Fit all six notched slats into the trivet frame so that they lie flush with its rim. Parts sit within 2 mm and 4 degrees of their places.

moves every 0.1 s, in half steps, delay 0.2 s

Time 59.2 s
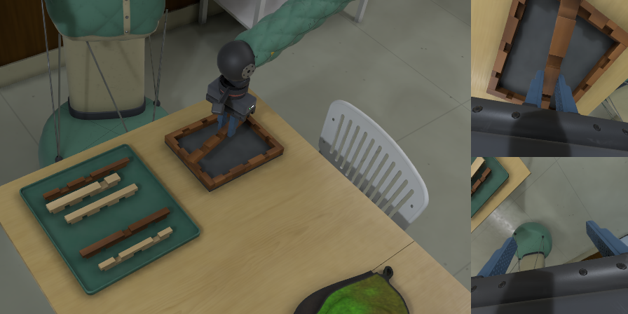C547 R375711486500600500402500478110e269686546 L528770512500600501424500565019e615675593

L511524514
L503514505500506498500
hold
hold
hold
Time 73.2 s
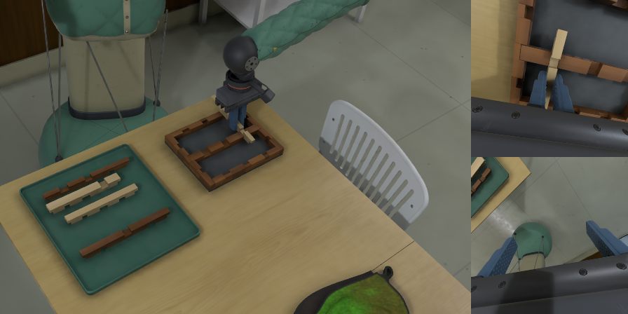C547 R375711486500600500402500478110e269686546 L534781526506600493421501438011e624691608

L501526504
hold
hold
hold
L500508502
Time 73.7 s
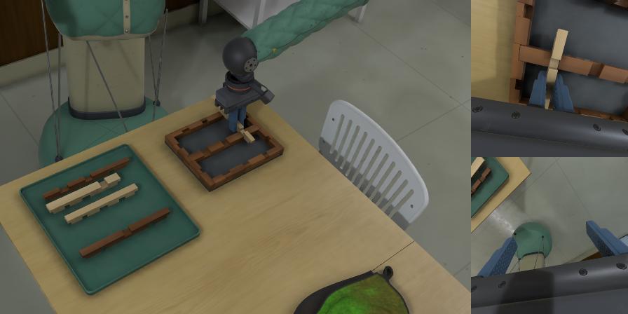C547 R375711486500600500402500478110e269686546 L534782526507600493421501438012e624691607

L500502502500500500517
L500500502
hold
hold
hold
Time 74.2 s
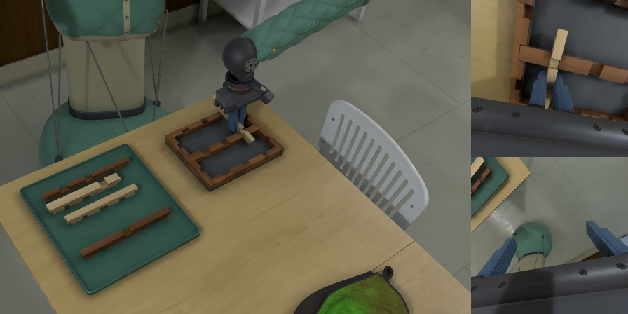C547 R375711486500600500402500478110e269686546 L534782526507600493421501438021e624691607

hold
hold
L497492505502500502500
L496488509503500503500
L491486514505500505500
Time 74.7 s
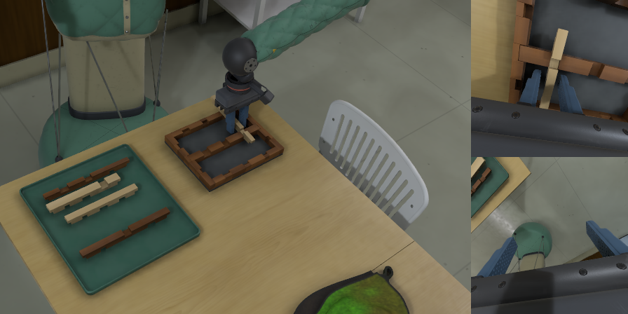C547 R375711486500600500402500478110e269686546 L534782527506600493421501438028e624691607

L484486522508500508500
L481486527510500510500
L480490529512500509500
L482494529512500509500e496496493
L483496524510500508500
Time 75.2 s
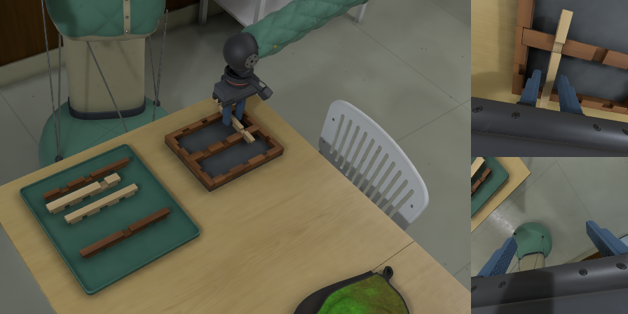C547 R375711486500600500402500478110e269686546 L531779531500600500421500438028e625691609

L489498517508500506500
L494500510
hold
hold
hold
